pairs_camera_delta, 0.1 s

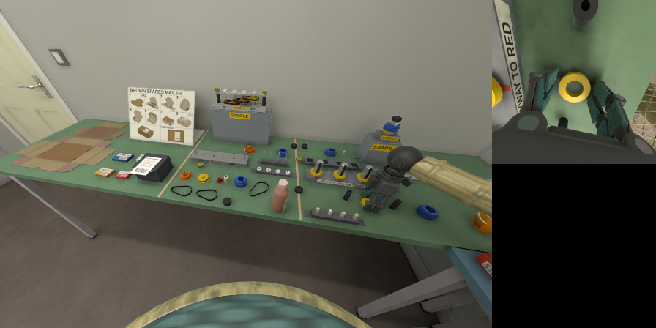R 522 159 691, 0 76 65, -38 60 -71, 65. Base. Camera 1455, 0 -76 -65

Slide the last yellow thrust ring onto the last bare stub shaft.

rotation rx=+0.1 ry=+0.1 rz=-0.1 grip=-22 | base forward=+0 left=+0 turn_left=+0.0
